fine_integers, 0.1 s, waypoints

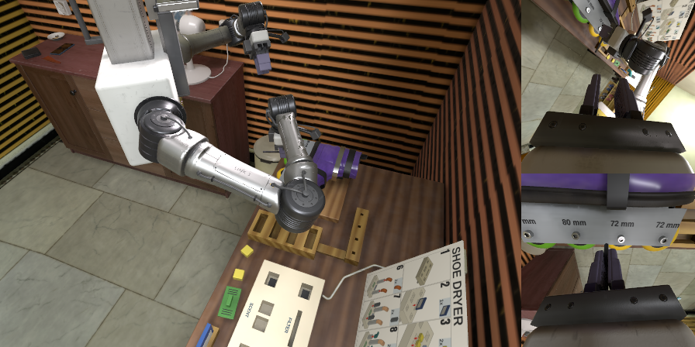R 392 -148 166, 8 -4 -100, -39 -92 0, 5. L 368 39 373, 4 -70 -71, 4 -71 70, 24. Base. Camera 150 -894 878, 14 68 -72, 97 -23 -3
39215,-14777,16583,30529,-6221,1410,525,36838,3910,37325,23612,706,328,2428,0,0,0

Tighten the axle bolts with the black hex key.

40007,-13659,16848,31226,-2572,1354,0,36799,3877,37404,23576,803,348,2428,-13,-14,-7
